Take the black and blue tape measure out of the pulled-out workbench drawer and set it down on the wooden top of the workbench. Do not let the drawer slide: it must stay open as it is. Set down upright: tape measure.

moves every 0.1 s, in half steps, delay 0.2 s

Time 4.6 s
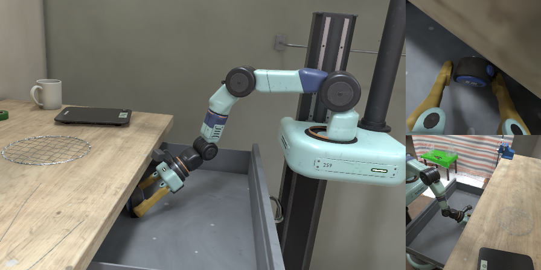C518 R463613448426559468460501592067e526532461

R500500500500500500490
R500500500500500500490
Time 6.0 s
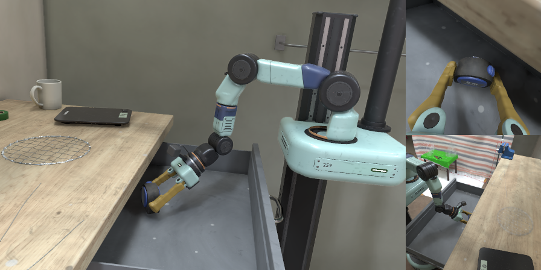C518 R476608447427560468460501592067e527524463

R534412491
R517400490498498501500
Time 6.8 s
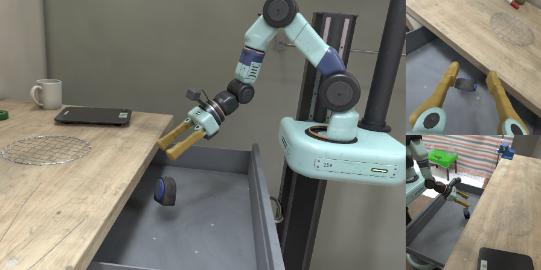C518 R482571444427560467459501591057e543490457

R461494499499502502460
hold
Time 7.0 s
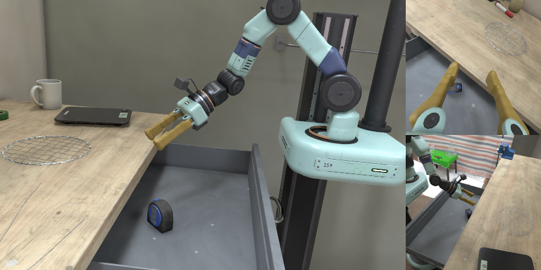C518 R474567443426558467459501591057e544489455

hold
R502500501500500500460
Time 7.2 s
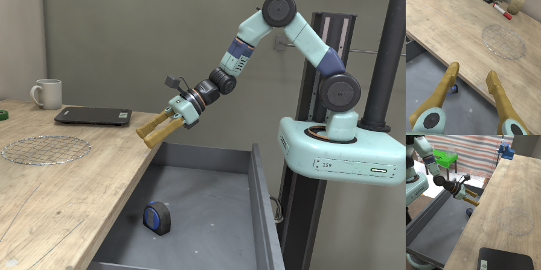C518 R471567443426558467460501592055e542490454

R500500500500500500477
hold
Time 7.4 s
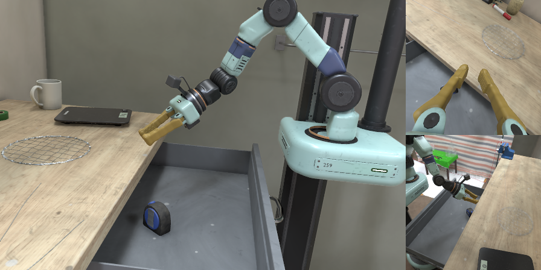C518 R471566443425558467460501592017e542490454

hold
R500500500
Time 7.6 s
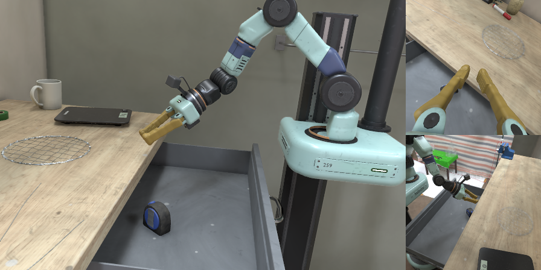C518 R471566443425558467460501592009e542490454

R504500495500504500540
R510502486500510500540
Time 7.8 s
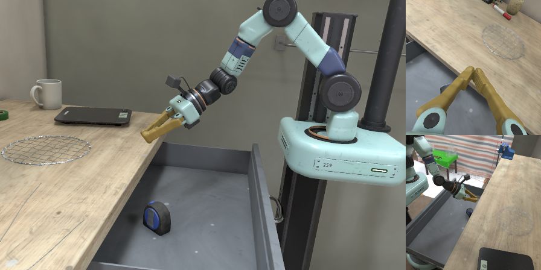C518 R471566443425558467460501592000e542490454

R520504474499518498540
R529510463498524493540
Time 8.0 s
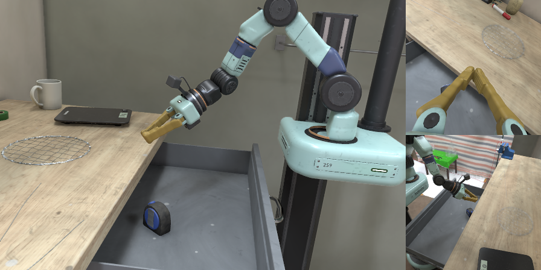C518 R472566442424558470463501593000e543489453

R536516454496528491540
R538522455496532491540
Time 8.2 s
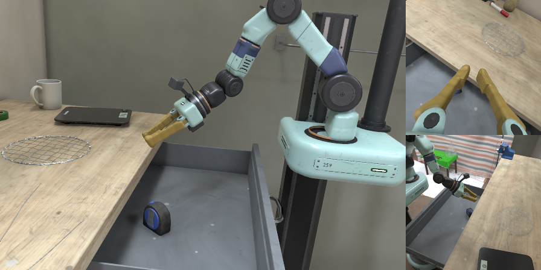C518 R474567440423558474469502595029e543488451

R534528460497534489540
R531534465497534489526
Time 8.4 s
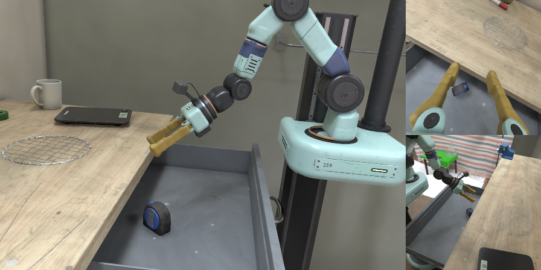C518 R479570433423561484482504598074e544487443

R528542468496536491500
R526548474498538491500
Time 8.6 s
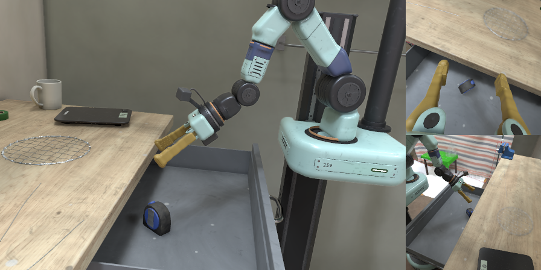C518 R482573429424564492495505600100e544487437

R523554477499538489500
R520560481499538489500
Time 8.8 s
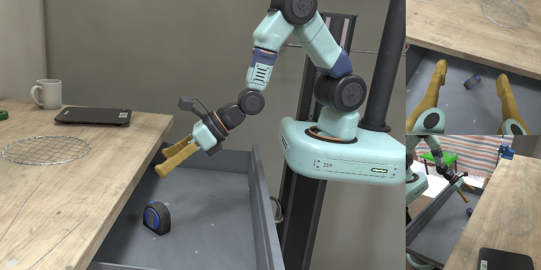C518 R485578426425566502508506599100e543490430

R517564484498538491500
R516568486498538491500
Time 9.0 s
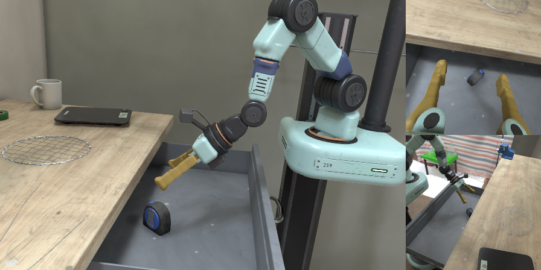C518 R487584424429569512522505597100e541494424

R513564489498534491500
R510548493500526492500
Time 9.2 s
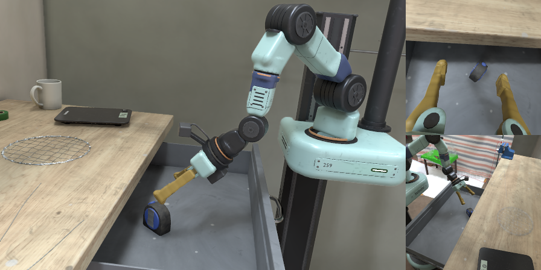C518 R488589423432571519532505595100e540497421

R507530496502518494500
hold
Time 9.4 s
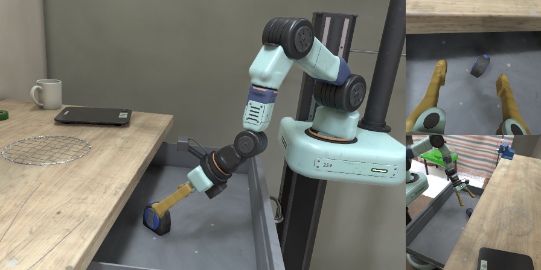C518 R489597422438573528545504589100e539505414

hold
hold
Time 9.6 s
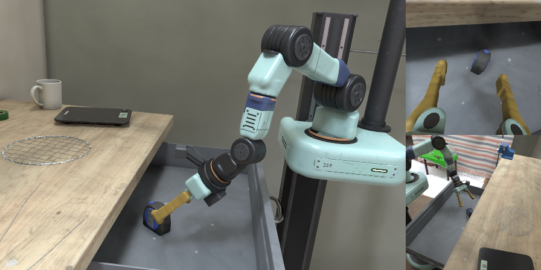C518 R490599421440573531548503588100e539507413

hold
R496504505500504500500
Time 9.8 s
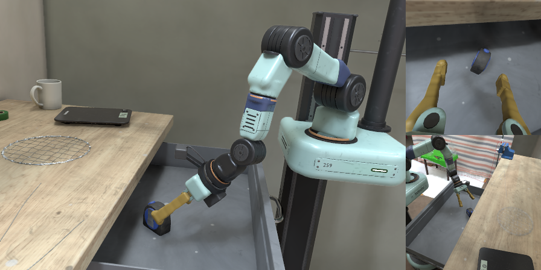C518 R490598421440573531548503588100e539507413

R493510509501510498500
R489518516499516496500
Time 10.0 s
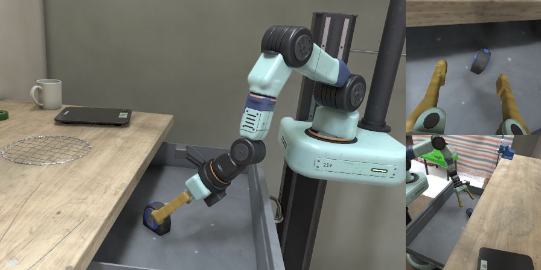C518 R490599422440573531548503588100e539507413

R488526521499522496500
R482532526499526496500
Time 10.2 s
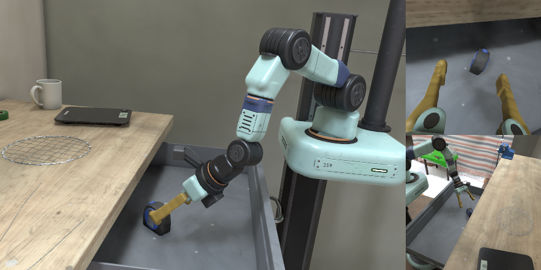C518 R489601423443574535554502584100e537509413

R480534527499526496500
R478532527499518498500
